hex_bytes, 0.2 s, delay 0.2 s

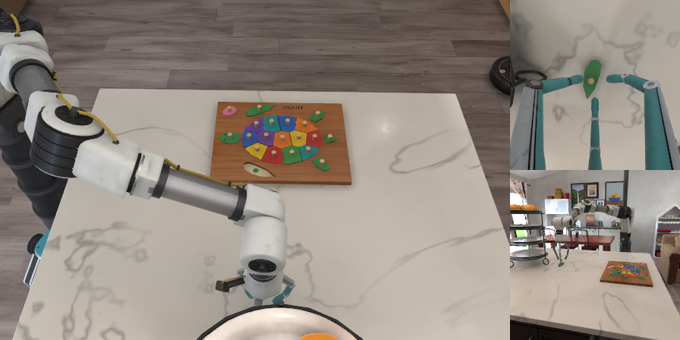R 11 961 342, 0 100 1, 23 -1 97, 50, tips 0 -31 199, 27 16 199, -27 16 200. Base. Camera 1013, 0 80 60, 100 0 0

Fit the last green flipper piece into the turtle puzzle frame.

8007FA808800800800B71800800800800800800800800800800800800
